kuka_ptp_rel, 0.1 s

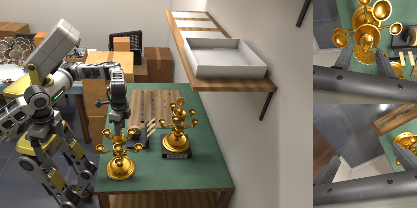R joints 156 73 -115 118 -54 115 -131, 280 -319 348, 0 0 -100, 0 100 0, 110. L joints 105 -8 -81 58 -80 102 -113, 452 -97 272, 0 -2 -100, 3 100 -2, 47. Torso joints 429. Base. Camera 735 -818 966, -14 80 -58, 98 21 5

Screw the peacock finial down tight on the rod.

L: GRIP(62.6)
